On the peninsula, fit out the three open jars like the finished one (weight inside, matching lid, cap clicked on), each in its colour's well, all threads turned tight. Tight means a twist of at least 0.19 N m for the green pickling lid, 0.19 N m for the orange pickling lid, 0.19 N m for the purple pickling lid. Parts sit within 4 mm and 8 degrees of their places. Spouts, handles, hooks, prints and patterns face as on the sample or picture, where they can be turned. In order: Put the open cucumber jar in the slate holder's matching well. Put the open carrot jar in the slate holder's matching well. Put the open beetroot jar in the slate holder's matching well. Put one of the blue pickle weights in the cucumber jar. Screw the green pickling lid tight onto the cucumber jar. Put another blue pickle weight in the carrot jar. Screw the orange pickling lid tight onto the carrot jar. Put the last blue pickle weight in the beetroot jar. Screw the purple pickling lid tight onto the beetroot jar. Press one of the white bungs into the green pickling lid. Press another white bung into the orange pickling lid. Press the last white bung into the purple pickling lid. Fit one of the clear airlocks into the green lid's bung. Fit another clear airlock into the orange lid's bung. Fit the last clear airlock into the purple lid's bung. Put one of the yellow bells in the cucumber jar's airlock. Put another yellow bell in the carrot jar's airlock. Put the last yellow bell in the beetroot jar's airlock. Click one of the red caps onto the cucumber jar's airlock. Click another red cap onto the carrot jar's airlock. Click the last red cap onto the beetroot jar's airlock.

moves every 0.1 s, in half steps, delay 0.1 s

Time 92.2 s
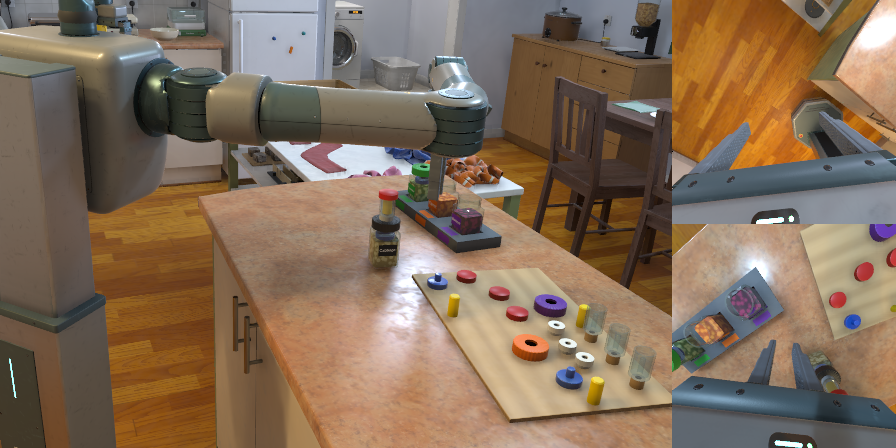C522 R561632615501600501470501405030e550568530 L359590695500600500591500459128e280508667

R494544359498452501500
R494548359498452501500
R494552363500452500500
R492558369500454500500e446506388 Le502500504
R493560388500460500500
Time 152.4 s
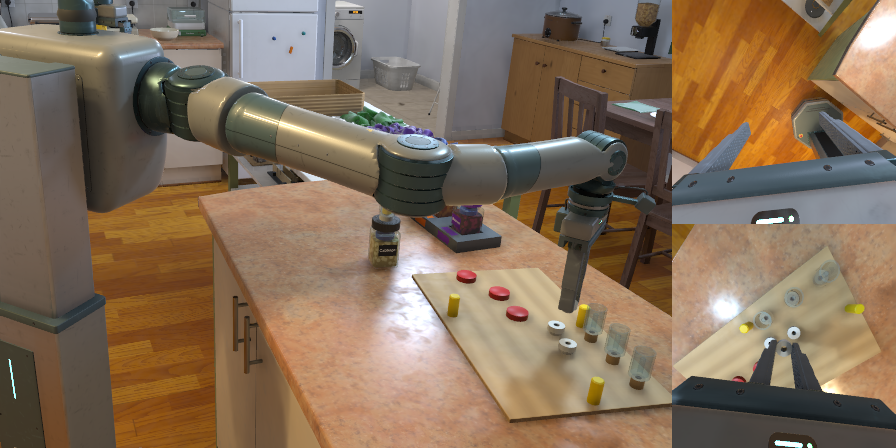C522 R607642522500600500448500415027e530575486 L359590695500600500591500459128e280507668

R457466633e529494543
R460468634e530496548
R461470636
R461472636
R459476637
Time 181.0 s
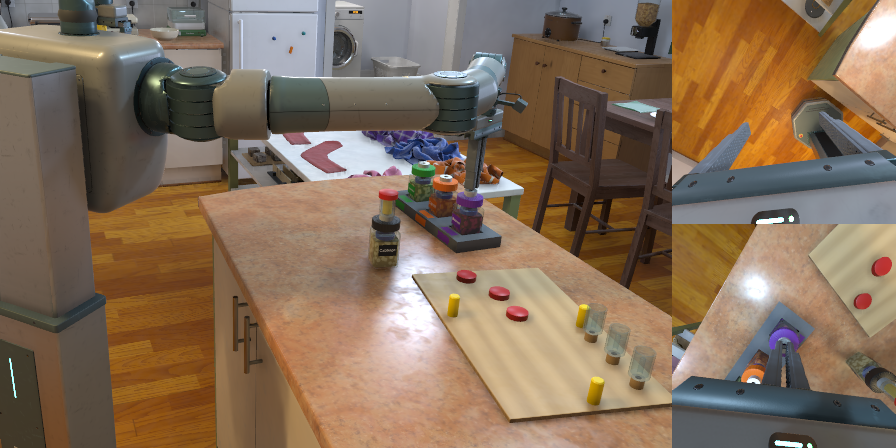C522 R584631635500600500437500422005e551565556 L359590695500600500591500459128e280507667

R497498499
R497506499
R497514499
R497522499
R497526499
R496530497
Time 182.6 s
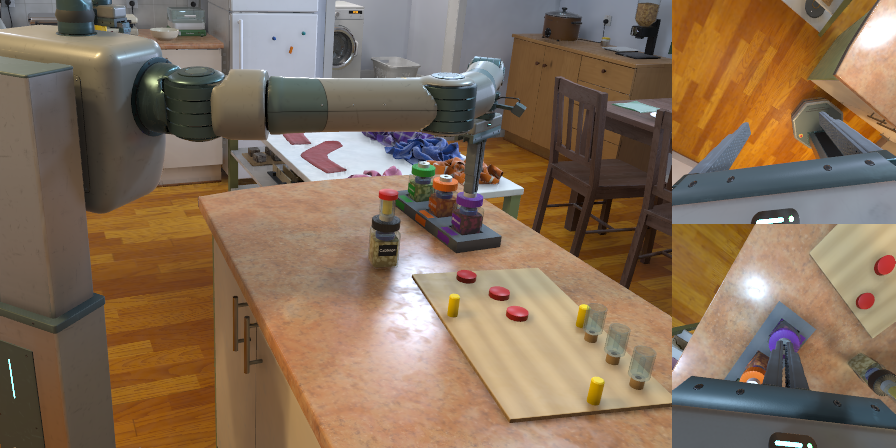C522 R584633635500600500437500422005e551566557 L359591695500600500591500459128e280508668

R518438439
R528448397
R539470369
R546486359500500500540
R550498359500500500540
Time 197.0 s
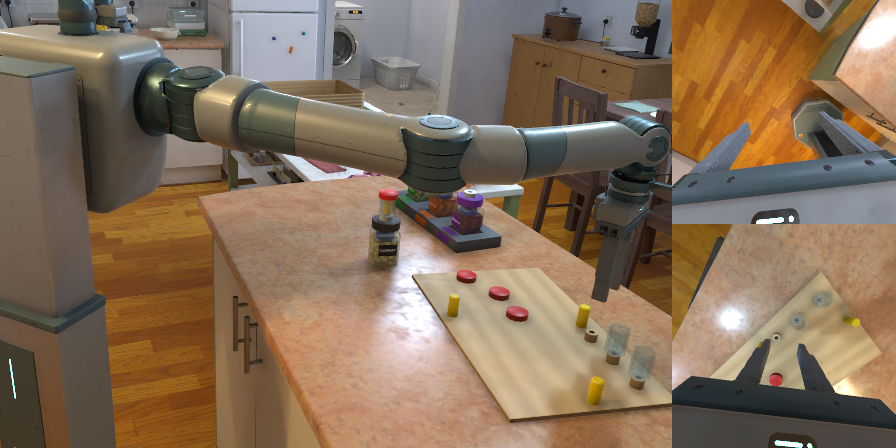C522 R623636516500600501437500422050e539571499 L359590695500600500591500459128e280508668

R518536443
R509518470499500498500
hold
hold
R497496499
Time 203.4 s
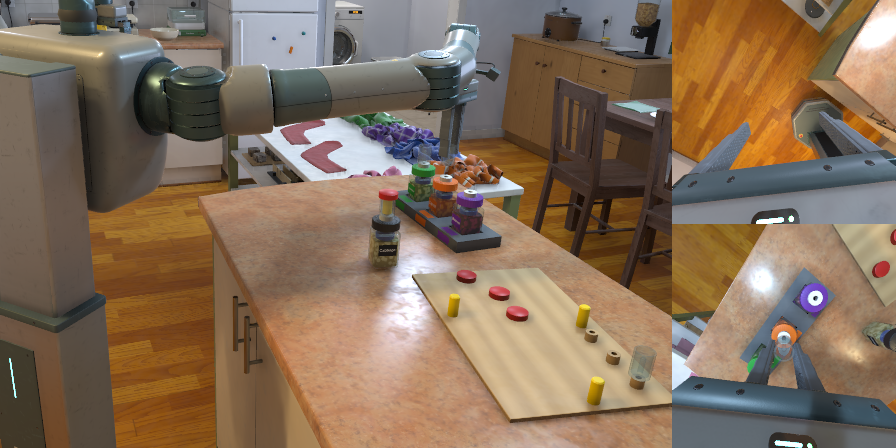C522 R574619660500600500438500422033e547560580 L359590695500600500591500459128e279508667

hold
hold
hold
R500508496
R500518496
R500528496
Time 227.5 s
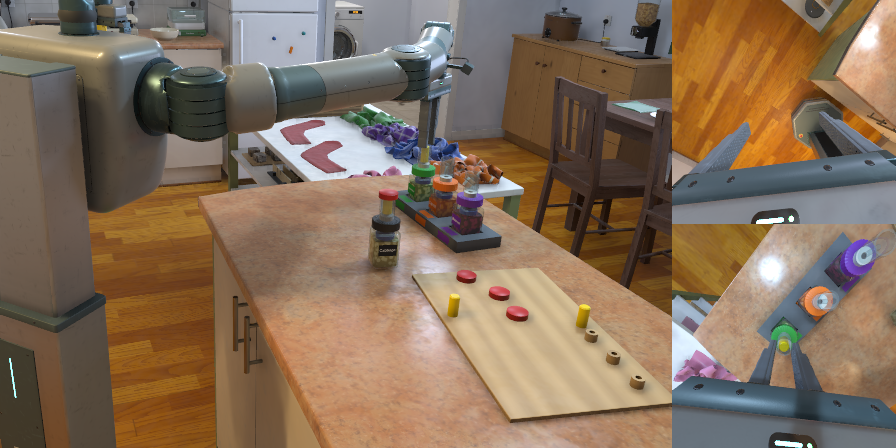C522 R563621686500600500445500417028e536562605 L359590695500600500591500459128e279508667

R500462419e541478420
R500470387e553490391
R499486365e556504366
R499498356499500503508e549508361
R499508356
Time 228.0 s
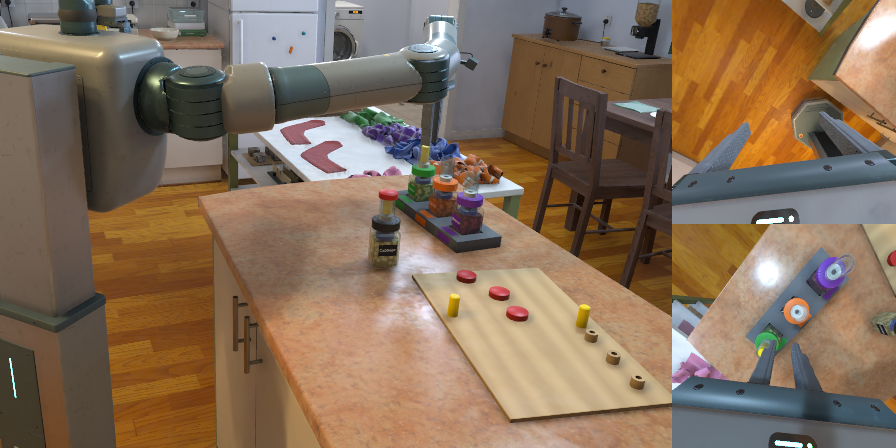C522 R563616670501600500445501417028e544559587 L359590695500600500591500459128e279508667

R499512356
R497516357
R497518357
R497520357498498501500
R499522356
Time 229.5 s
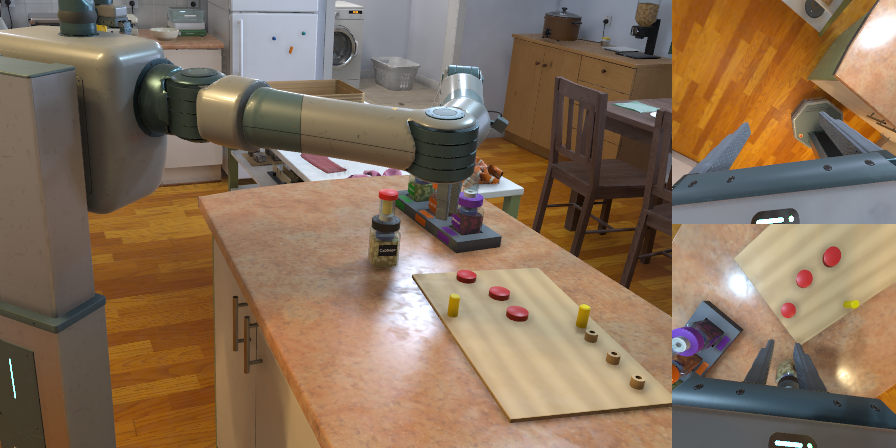C522 R563631585500600500446500416036e541570503 L359590695500600500591500459128e280508668

R498538363e431516394
R498542363
R497546366
R497550370
R496552389e438506433
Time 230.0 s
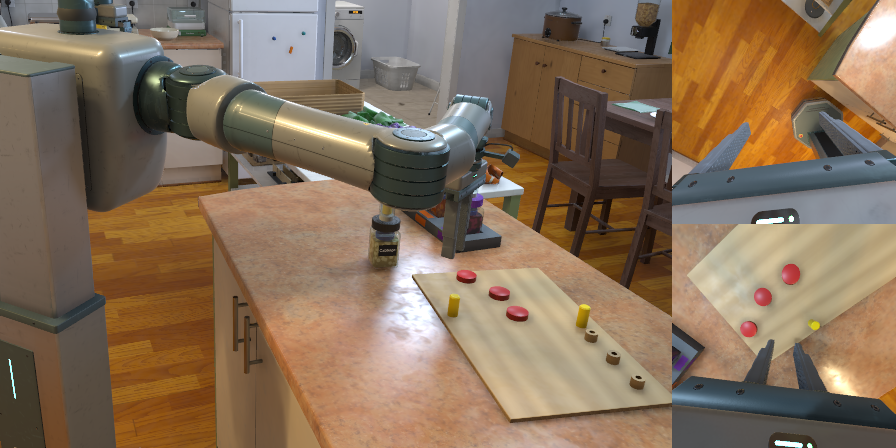C522 R563640558500600500446501416036e526572480 L359590695500600500591500459128e280507668

R497550413e452506451
R498536445e468508469
hold
R498504492500498500500
hold
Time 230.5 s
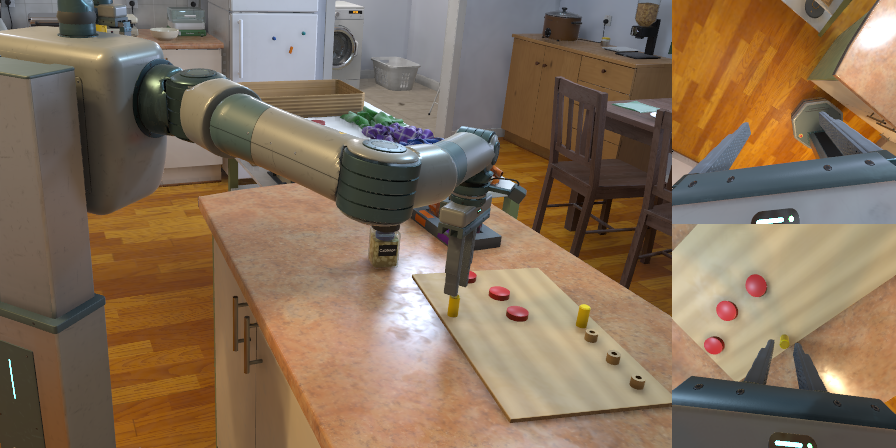C522 R563649541500600500446500416036e516573470 L359590695500600500591500459128e280507667

R497498499
hold
R497504499
R497514499
R497520499
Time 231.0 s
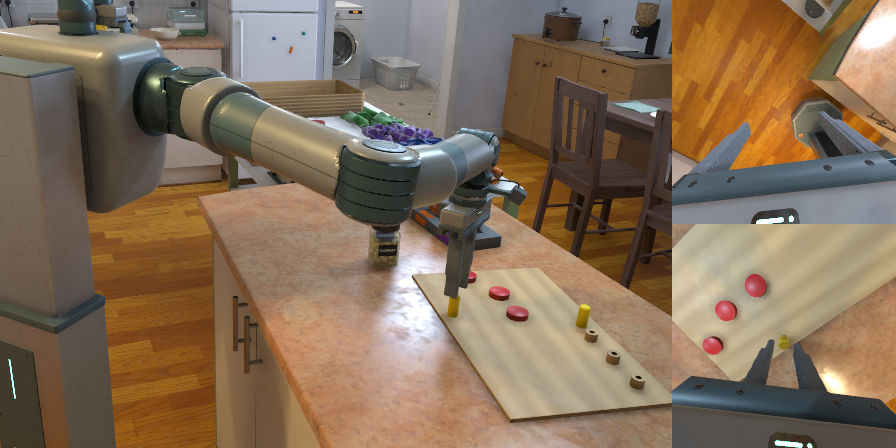C522 R563649541500600500447500415036e516573470 L359590695500600500591500459128e280507668

R497520499
R497514499
R497508499
hold
hold
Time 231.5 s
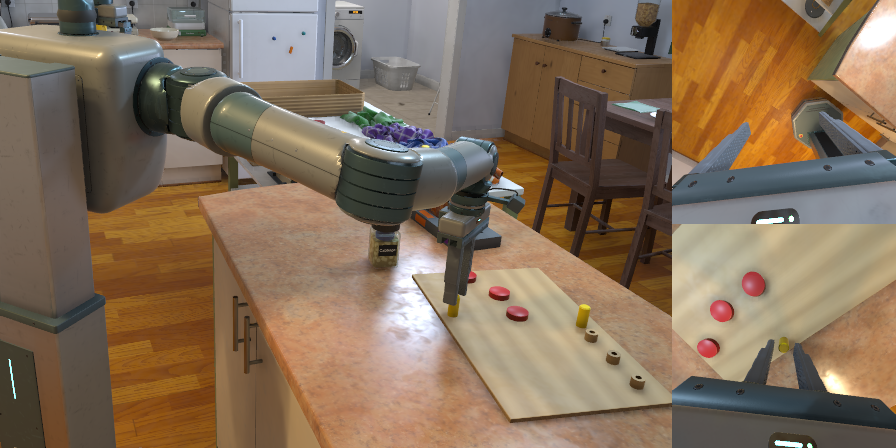C522 R562653541500600500447500415036e517573471 L359590695500600500591500459128e280507668

R497498499500500500464
hold
hold
hold
R499484507
R499460519
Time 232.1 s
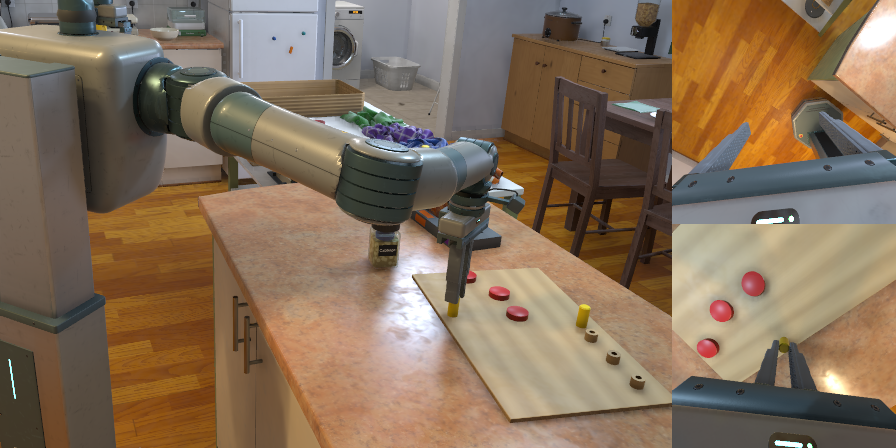C522 R562653541500600500447500415019e517573471 L359590695500600500591500459128e280507668

R501438545e528496528
R504424572e548496549
R507420600e563500569
R507424616
R508428627
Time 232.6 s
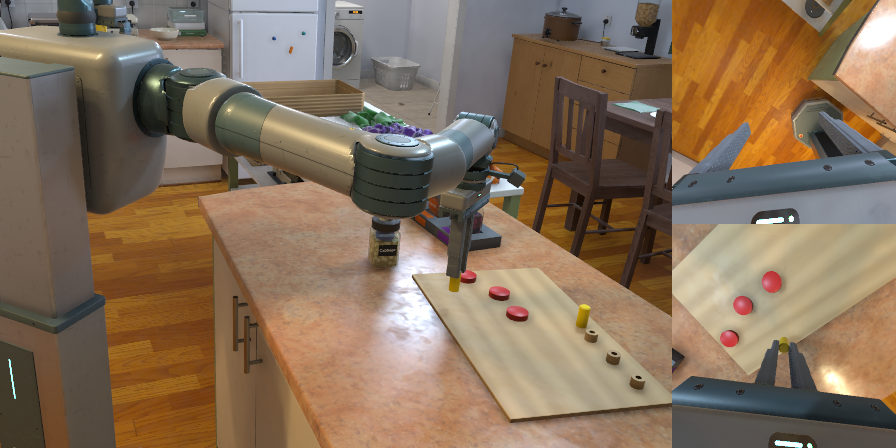C522 R563642551500600500447500415019e523572477 L359590695500600500591500459128e280508667

R509434629
R507438630
R508440631
R507444634
R507446634
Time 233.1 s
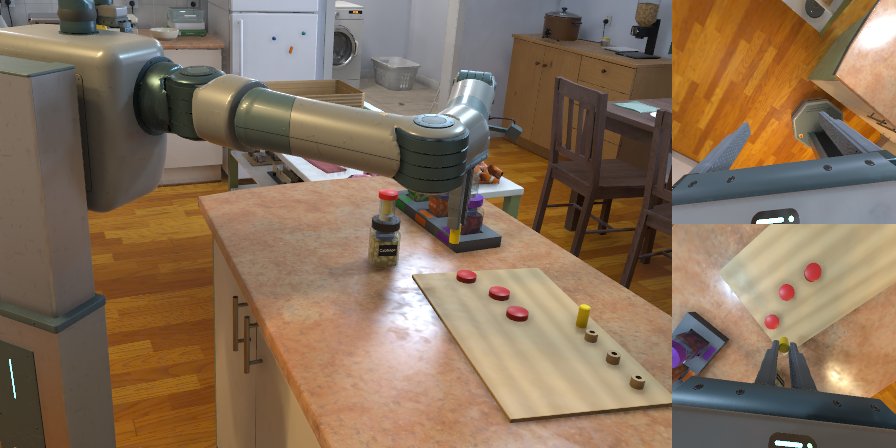C522 R566629577500600500447500415019e538570497 L359590695500600500591500459128e280507668

R507450634
R508450636
R508452636
R509454638e527474637
R509456638e521472643
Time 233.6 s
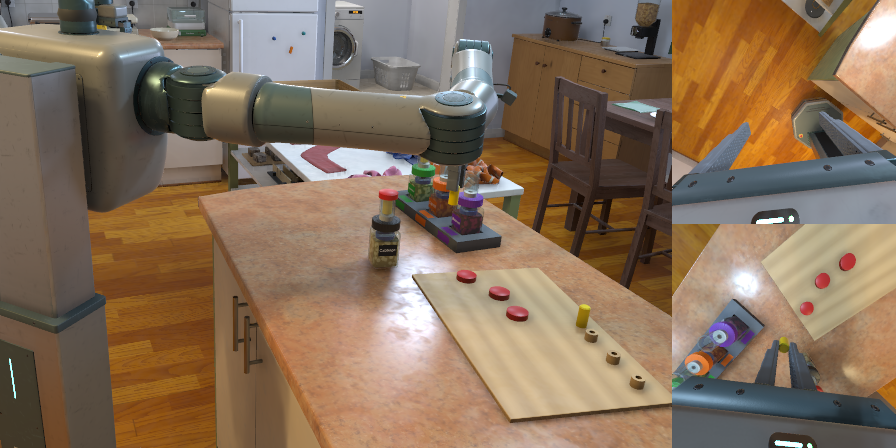C522 R569619605499600500447499415019e548566524 L359590695500600500591500459128e280507667

R509458638501502497500
R509460638
R507464639
R508466640
R508472640
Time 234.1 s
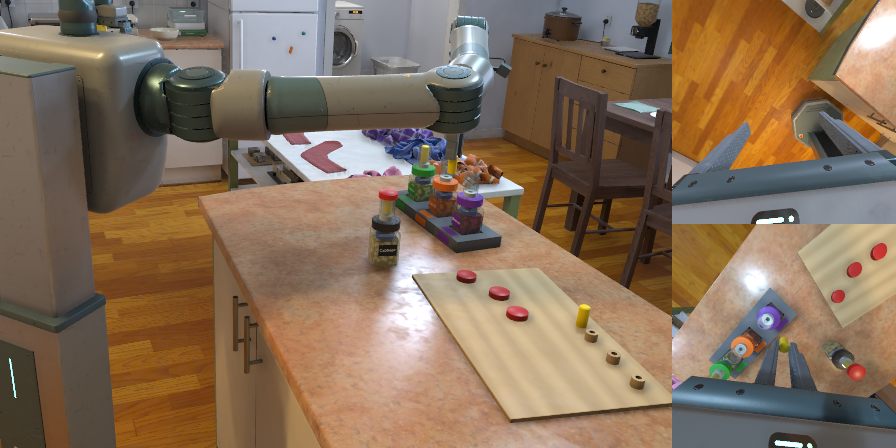C522 R571611633499600500446499416019e551561552 L359590695500600500591500459128e280507667

R510484630
R507500612
R505510579
R502510542
hold
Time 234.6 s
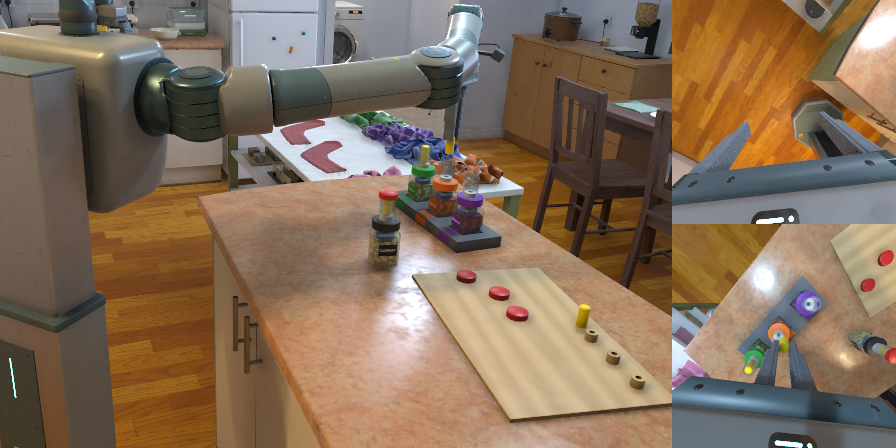C522 R573609658499600500446499416019e547558579 L359590695500600500591500459128e280507667

hold
R499498498
hold
R497500499
R497506499
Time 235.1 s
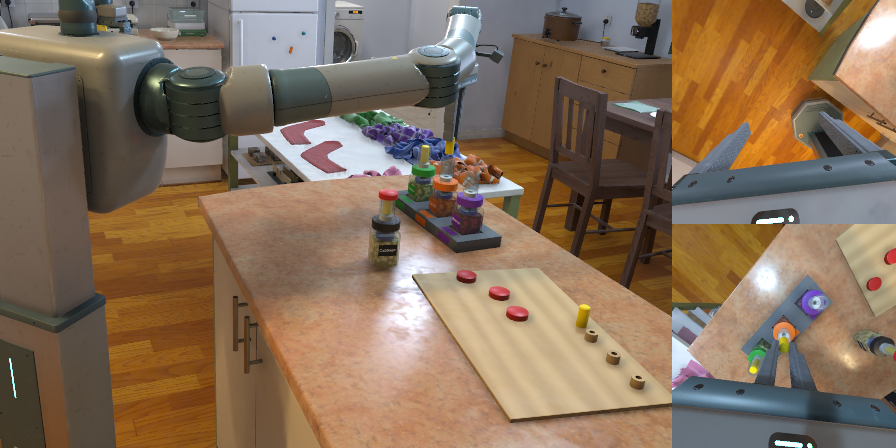C522 R574610660500600500446500416019e546558581 L359590695500600500591500459128e280507667

R499516498
R501534497
R501548497
R498556496
R499552498500500500510
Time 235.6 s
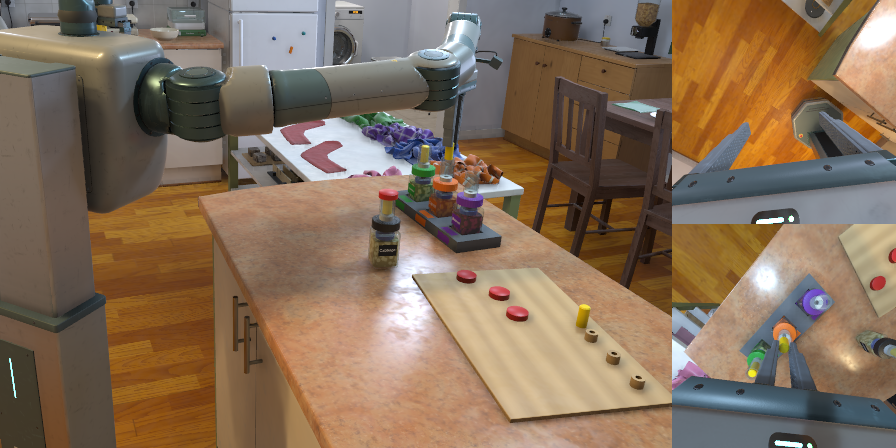C522 R574614660500600500446500416019e547560581 L359590695500600500591500459128e280507667

R498534496
R497518499
hold
hold
hold
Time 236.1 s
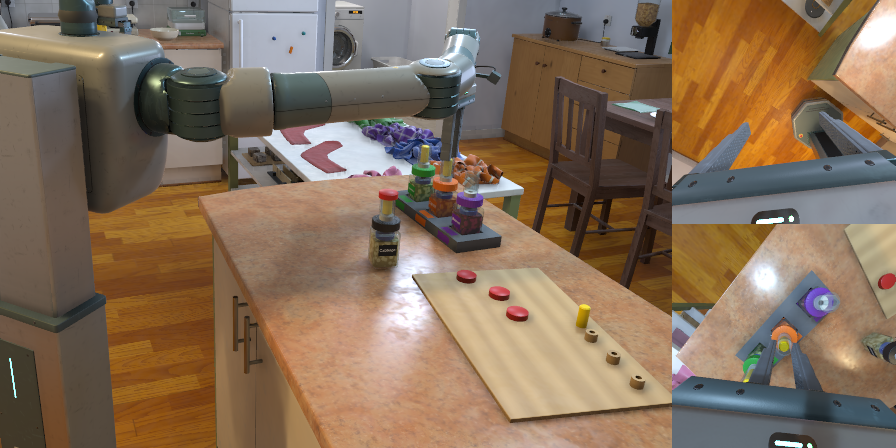C522 R574621660500600500446500416029e547564580 L359590695500600500591500459128e280507667

hold
R504482482
R513466459
R528462424
R538470396e519490416
R547488374e519498395
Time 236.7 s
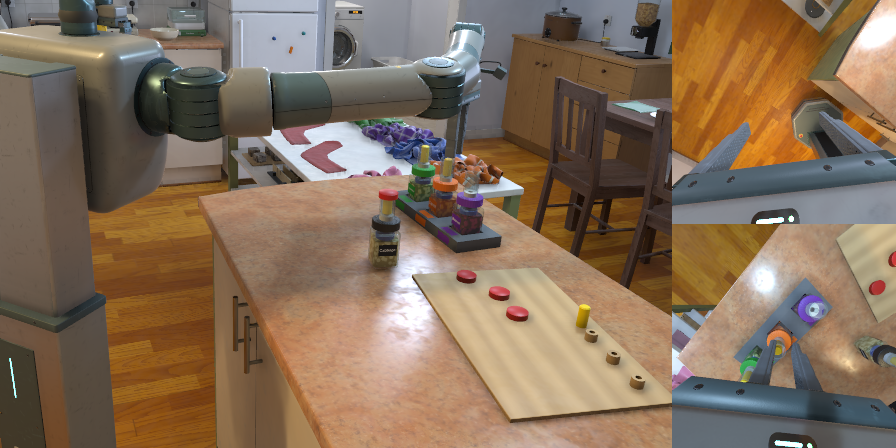C522 R577617654500600500446500416029e548562575 L359590695500600500591500459128e280507667

R550500368500500500507e517500394
R552508367
R550514368
R548518368498502501500
R548520368
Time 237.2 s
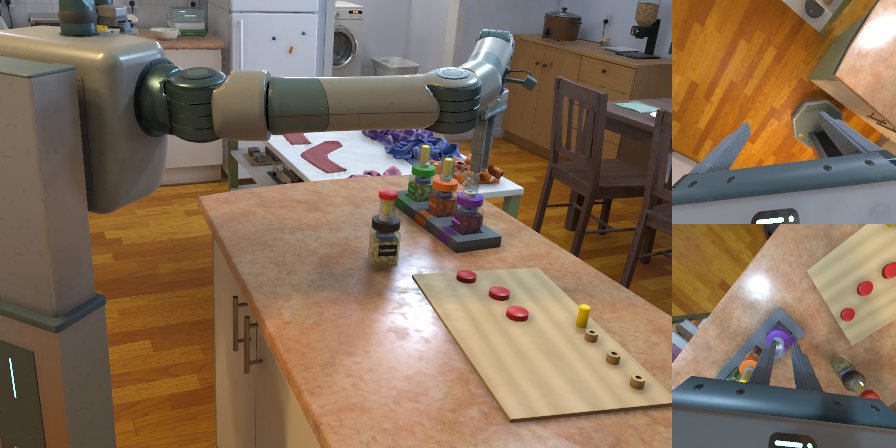C522 R587618627500600500446500416029e551563553 L359590695500600500591500459128e280508667

R548522368
R548524368
R548526368
R548528368500502500500
R549530370
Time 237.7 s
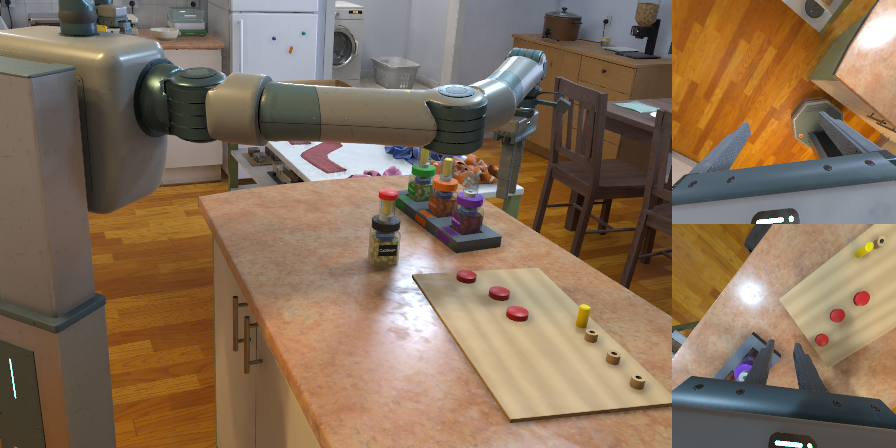C522 R597624601500600500446500416036e550566533 L359590695500600500591500459128e280508667

R549532370
R549534370
R549534370
R548536371
R548538371
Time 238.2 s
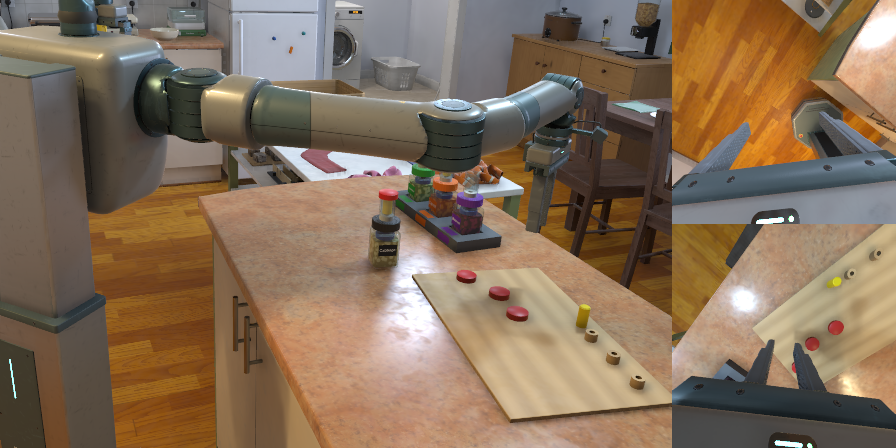C522 R607631575499600500445500416036e547569517 L359590695500600500591500459128e280508667

R547540374
R547542374499502498500
R545546375
R545550379
R538554396
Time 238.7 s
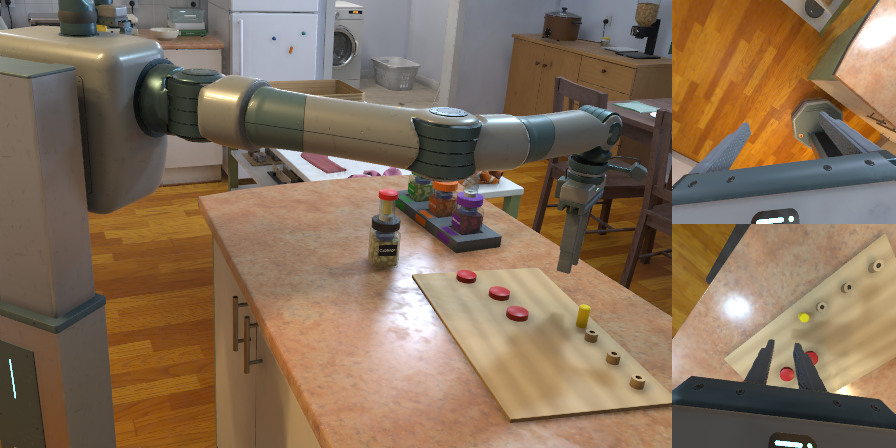C522 R617640549499600500444500417036e543570508 L359590695500600500591500459128e280508667

R530552419
R517536450
hold
hold
R498498496
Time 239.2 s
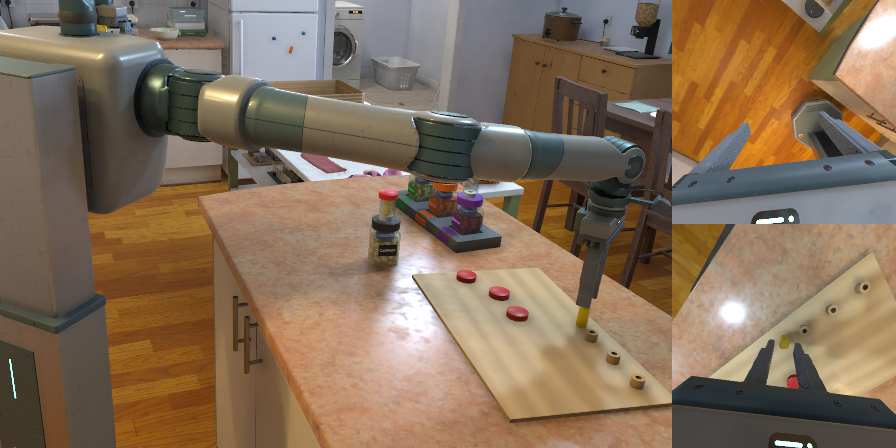C522 R622649536500600500444500417036e543570507 L359590695500600500591500459128e280508667

hold
hold
R496508500
R496518500
R496522500
R498520501
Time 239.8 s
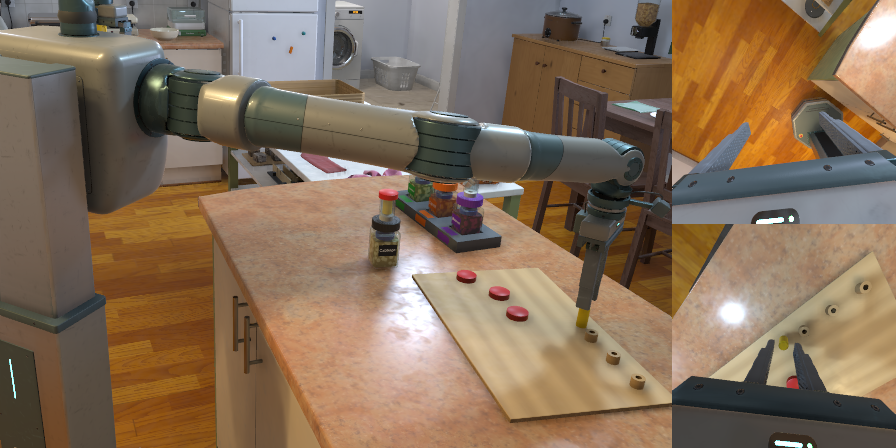C522 R622650536500600500444500417036e543571507 L359590695500600500591500459128e280508667

hold
R497504499
hold
R496498497500500500464
hold
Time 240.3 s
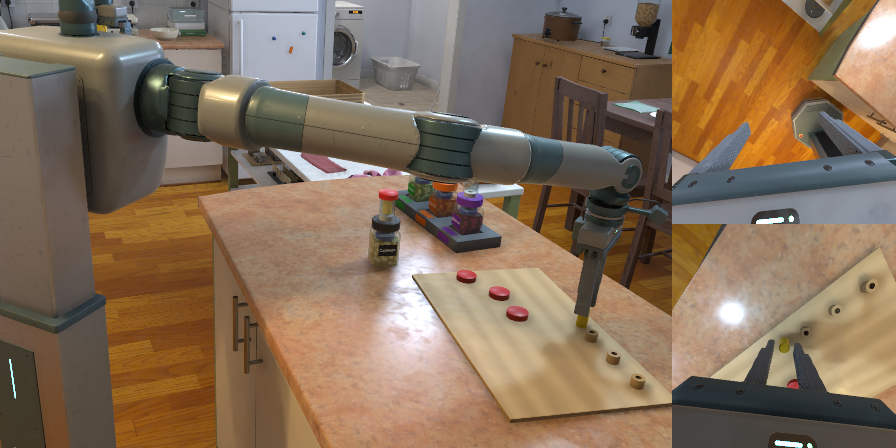C522 R622653536500600500444500417036e543571508 L359590695500600500591500459128e280508667

hold
hold
R496492502
R494472510
R488448524
R477426551
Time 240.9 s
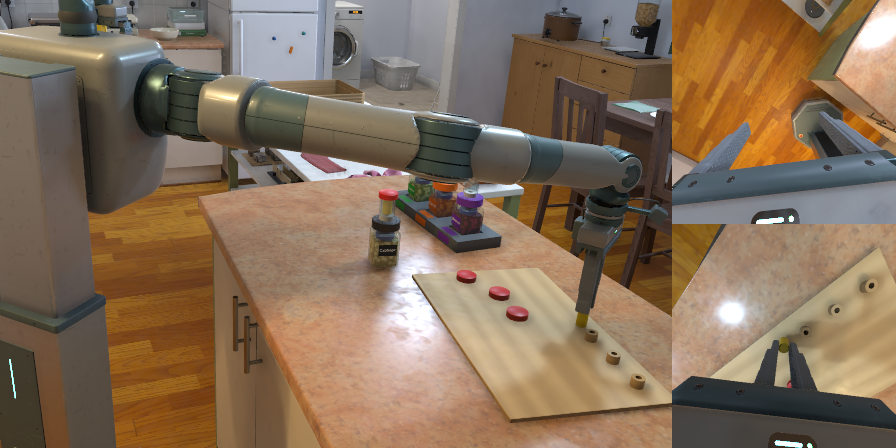C522 R622652537500600499444499417019e543571508 L359590695500600500591500459128e280508667

R466416577
R457414599
R454420610
R452426615
R450432616
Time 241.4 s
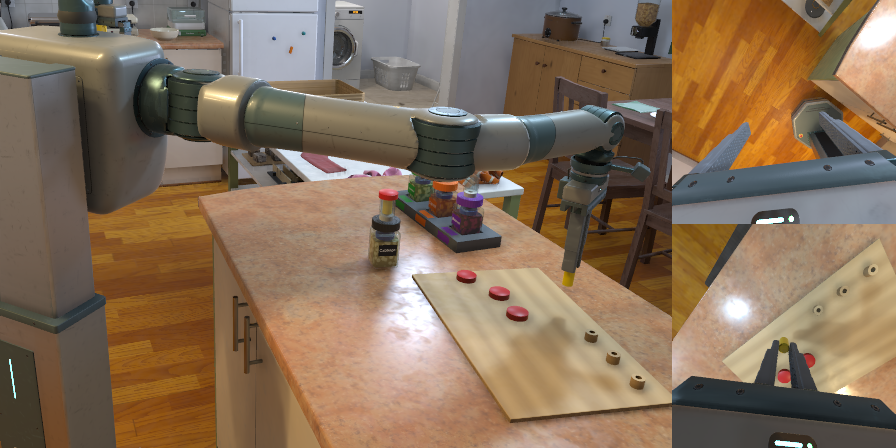C522 R616637552500600499444500417019e543569508 L359590695500600500591500459128e280508667

R450436619
R448438620e518490556
R449440622e519484562 Le504496503
R449442622
R448444624
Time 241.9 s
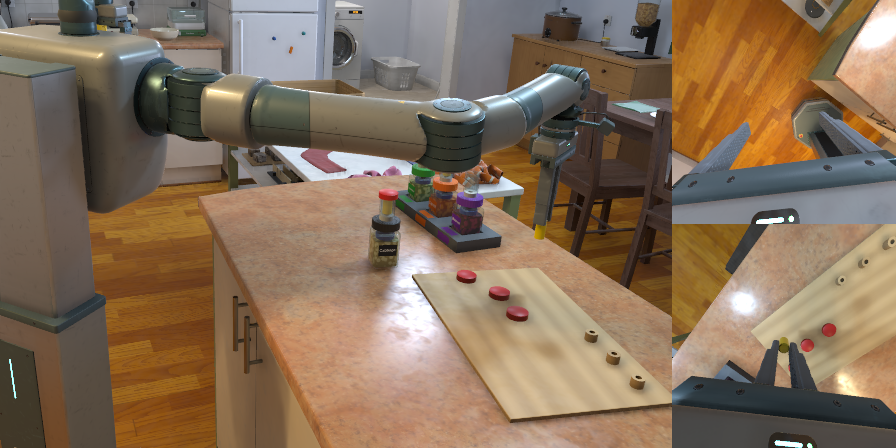C522 R607624576500600499444500417019e547568517 L359590695500600500591500459128e280507667

R447446627
R446450625
R446454625
R446456625
R445458628
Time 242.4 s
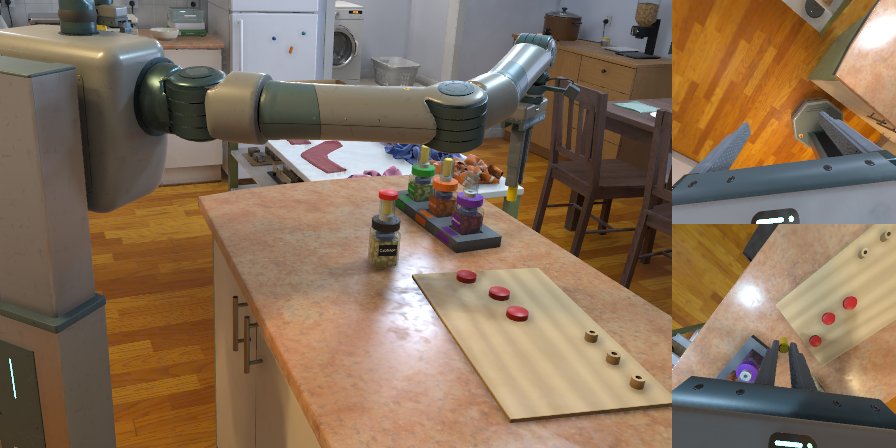C522 R597614602500600499444499417019e550564533 L359590695500600500591500459128e280507667

R446464630502498499500
R447472627
R452488611
R461502588
R472508555
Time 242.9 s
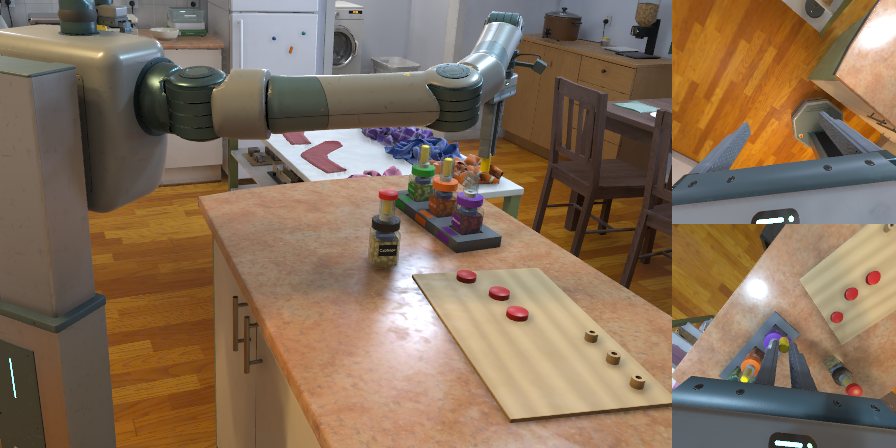C522 R587608628500600499445500417019e551561553 L359590695500600500591500459128e280507667

hold
R495502507
hold
hold
hold
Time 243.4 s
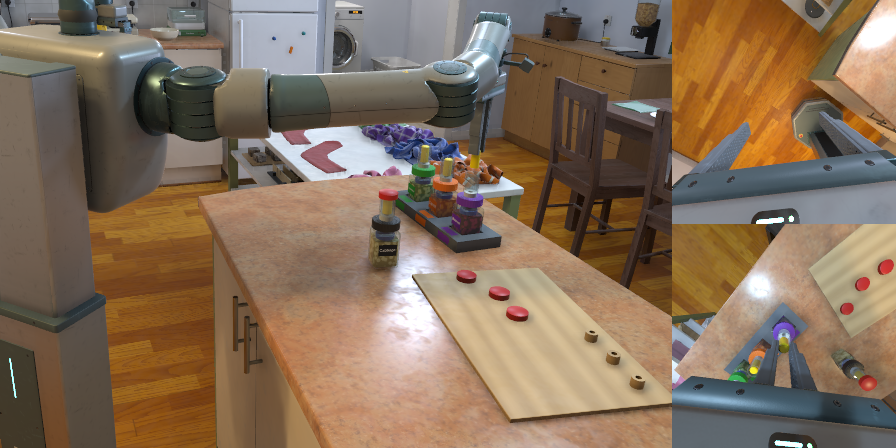C522 R584610635500600500445500416019e551561559 L359590695500600500591500459128e280507667

R497506499
R497516499
R498534496
R498548496
R498554496
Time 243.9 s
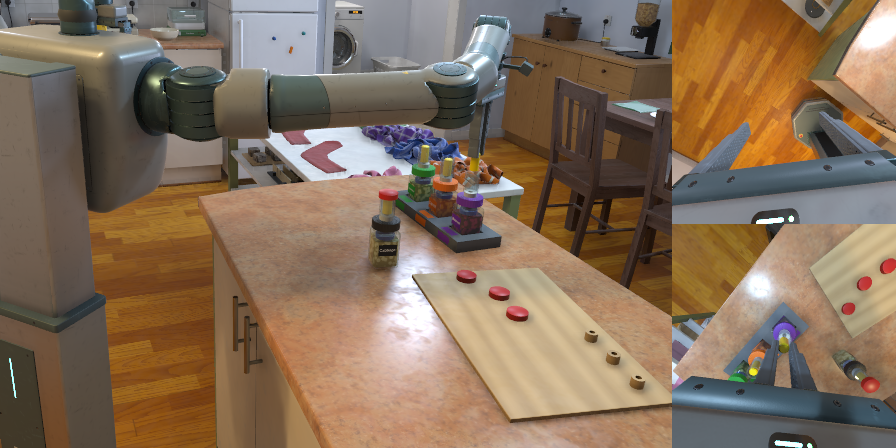C522 R584612635500600500445500416019e551562558 L359590695500600500591500459128e280507667

R497550499500500500510e500514496
R497534499500500500509e499506498
hold
hold
hold
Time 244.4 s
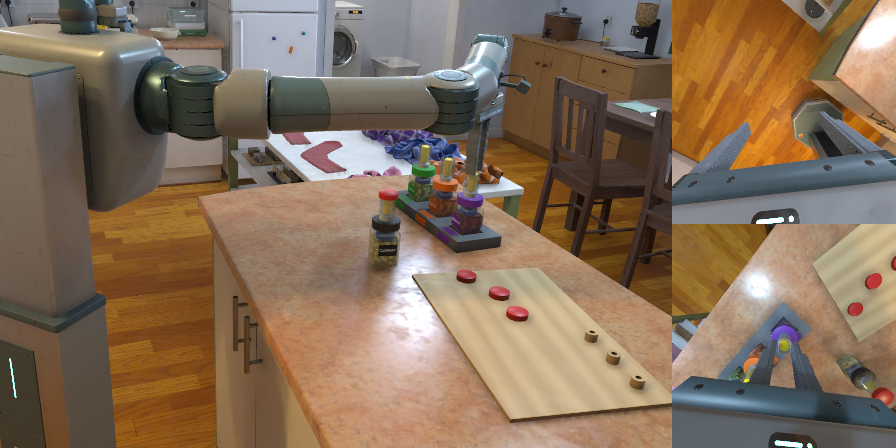C522 R585621635500600500445500416028e551565557 L359590695500600500591500459128e280507667

hold
R499480480
R502466456
R504472417
R505494385
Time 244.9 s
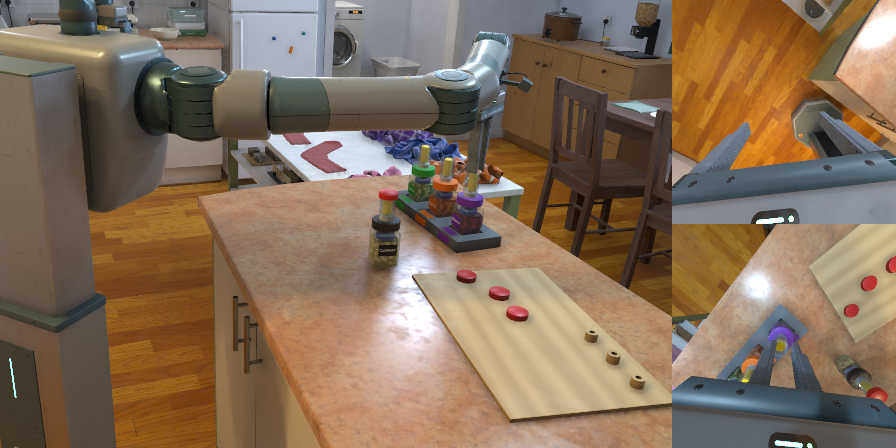C522 R585619631500600500445500416028e551564555 L359590695500600500591500459128e280507667

R506522366
R508540360501500502528
R507552363
R507560363
R506566366500502500500
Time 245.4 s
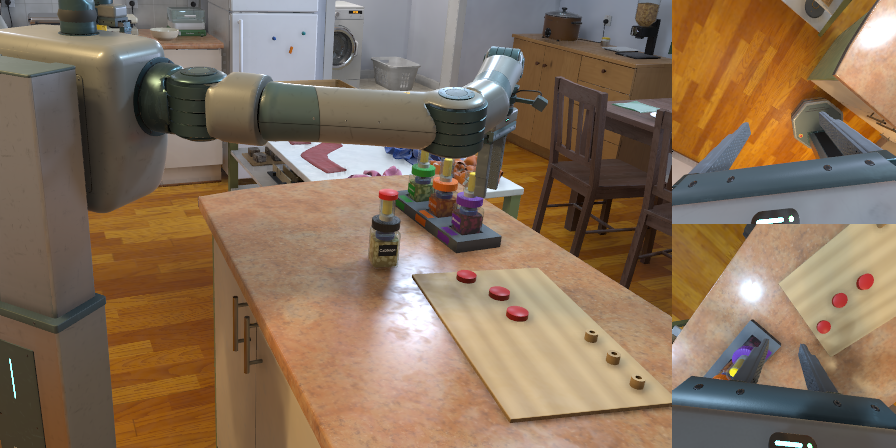C522 R587625605500600500445500416056e550567531 L359590695500600500591500459128e280507667

R505568367
R506572370
R506576373
R506582377
R505586385e469502428
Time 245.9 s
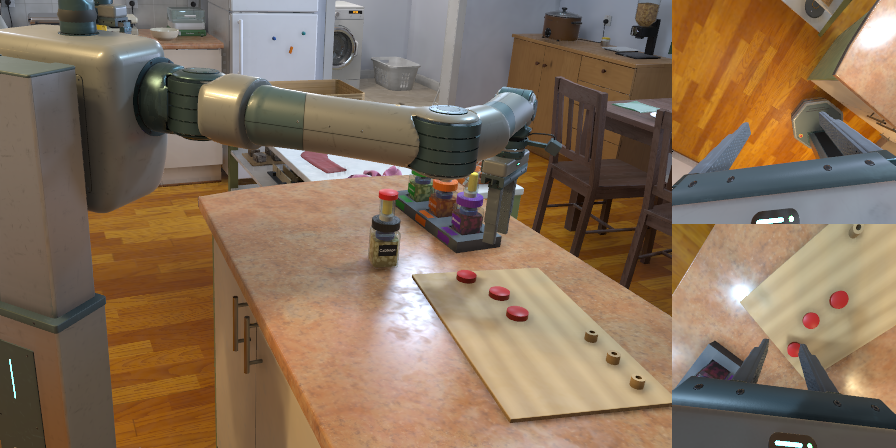C522 R588640579500600500444500417056e543569508 L359590695500600500591500459128e280507667

R503584403e474504446
R502578427e483504464
R501552454e492502481
Re499500494
R498508492
